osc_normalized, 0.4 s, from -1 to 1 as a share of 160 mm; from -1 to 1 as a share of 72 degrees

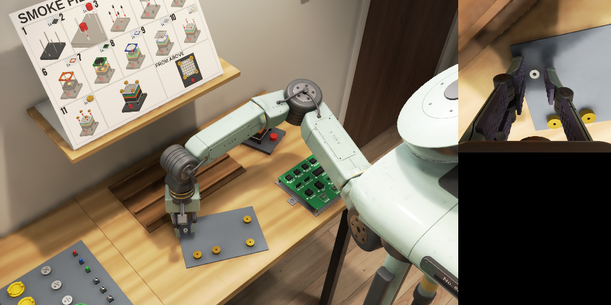R 595 294 25, 0 0 -100, -58 -81 0, 23. Base. Camera -129 732 1164, 54 -44 -71, -62 -78 1

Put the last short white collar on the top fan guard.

[-0.001, 0.001, -0.006, 0.000, 0.000, 0.000, 0.88, 0.000, 0.000, 0.000]
